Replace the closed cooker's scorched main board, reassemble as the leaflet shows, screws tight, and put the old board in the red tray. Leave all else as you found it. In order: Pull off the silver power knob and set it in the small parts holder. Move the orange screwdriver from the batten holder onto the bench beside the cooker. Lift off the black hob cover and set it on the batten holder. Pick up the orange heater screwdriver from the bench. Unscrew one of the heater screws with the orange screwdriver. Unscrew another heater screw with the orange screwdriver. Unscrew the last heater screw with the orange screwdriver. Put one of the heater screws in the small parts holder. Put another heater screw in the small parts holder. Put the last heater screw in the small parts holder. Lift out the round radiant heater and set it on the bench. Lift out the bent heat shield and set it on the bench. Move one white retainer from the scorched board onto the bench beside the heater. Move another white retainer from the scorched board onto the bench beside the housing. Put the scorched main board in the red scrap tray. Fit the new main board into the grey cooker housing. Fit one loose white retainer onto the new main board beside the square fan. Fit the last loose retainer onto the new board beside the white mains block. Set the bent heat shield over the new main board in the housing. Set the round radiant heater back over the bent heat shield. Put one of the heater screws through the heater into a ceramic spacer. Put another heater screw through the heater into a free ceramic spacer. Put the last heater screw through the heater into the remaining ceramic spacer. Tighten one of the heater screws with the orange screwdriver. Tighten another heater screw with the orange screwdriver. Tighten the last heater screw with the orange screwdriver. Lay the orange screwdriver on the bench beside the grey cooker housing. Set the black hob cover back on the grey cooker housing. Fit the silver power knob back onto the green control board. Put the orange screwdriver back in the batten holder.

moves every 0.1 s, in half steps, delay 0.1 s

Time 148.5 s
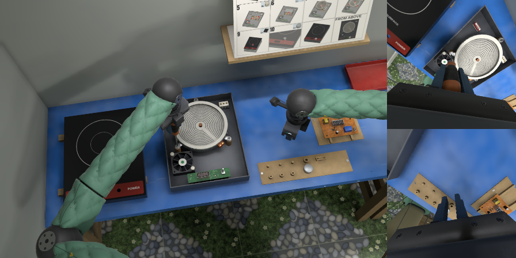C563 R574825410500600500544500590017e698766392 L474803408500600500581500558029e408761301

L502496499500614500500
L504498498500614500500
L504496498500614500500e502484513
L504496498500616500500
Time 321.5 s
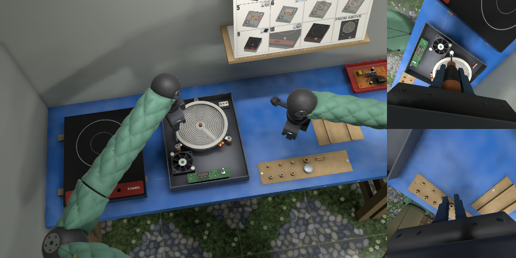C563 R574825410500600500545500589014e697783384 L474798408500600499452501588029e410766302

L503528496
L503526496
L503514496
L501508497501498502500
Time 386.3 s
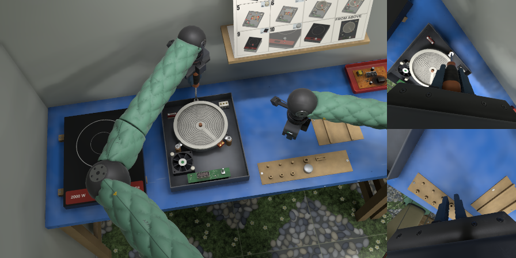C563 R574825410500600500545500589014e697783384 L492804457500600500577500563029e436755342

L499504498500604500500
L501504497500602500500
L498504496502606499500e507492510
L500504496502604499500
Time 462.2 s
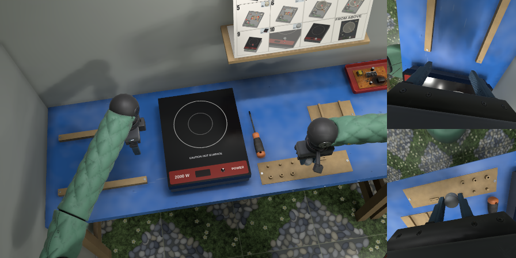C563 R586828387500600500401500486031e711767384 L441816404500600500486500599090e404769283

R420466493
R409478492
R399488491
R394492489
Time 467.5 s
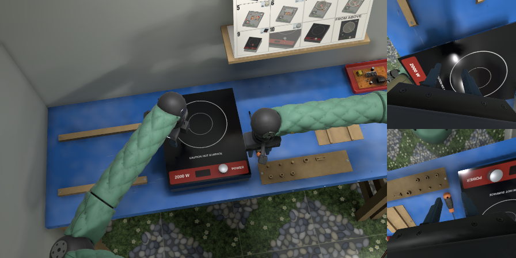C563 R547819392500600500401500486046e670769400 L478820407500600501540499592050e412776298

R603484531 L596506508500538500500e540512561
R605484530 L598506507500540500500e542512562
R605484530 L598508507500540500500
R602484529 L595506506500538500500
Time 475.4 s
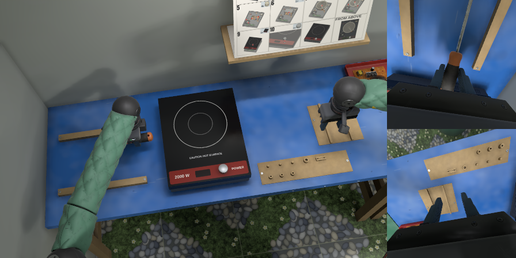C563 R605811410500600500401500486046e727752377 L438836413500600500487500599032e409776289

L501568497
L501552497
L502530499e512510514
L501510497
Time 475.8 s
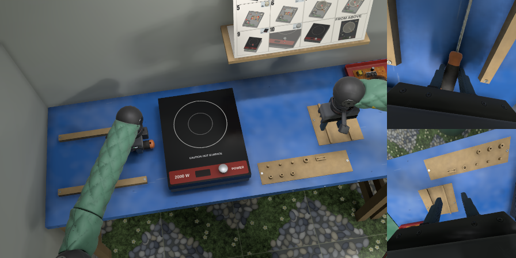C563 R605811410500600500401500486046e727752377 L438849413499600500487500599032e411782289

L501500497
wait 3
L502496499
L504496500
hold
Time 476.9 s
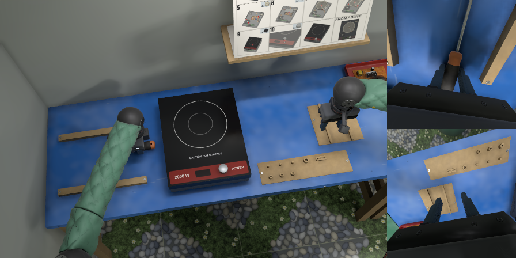C563 R605811410500600500401500486046e727752377 L439850413499600500487500599032e411782289

hold
hold
L502478499
L502444499
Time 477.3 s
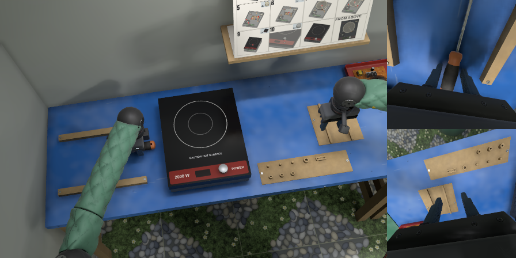C563 R605811410500600500401500486046e727752377 L439850413499600500487500599044e411782289

L500412500
L499392498
L503388496
L502382499e490462521
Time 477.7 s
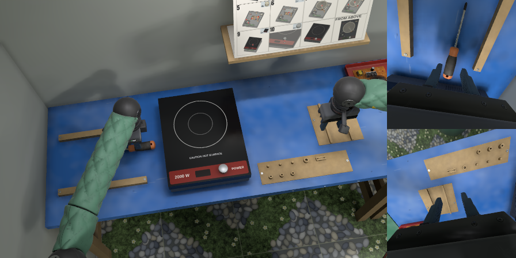C563 R605811410500600500401500486046e727752377 L438832413499600500487500599044e409777289

L502396499e493464522
L500416500
L502446499
L501476497
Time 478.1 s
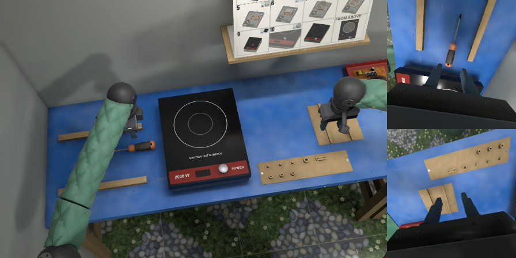C563 R605811410500600500401500486046e727752377 L439813413499600500487500599044e406769290

L501492497
hold
hold
hold
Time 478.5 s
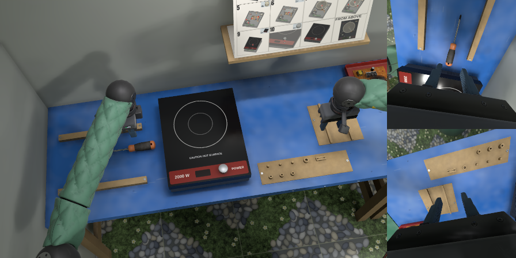C563 R605811410500600500401500486046e727752377 L438811413499600500487500599044e406768291

hold
hold
hold
hold
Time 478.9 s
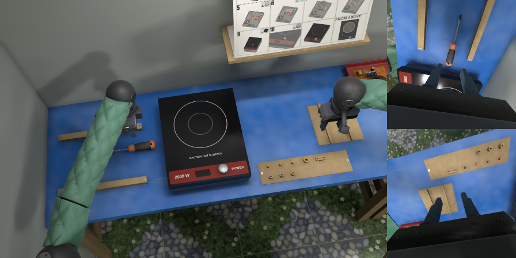C563 R605811410500600500401500486046e727752377 L438811413499600500487500599044e406768291

done
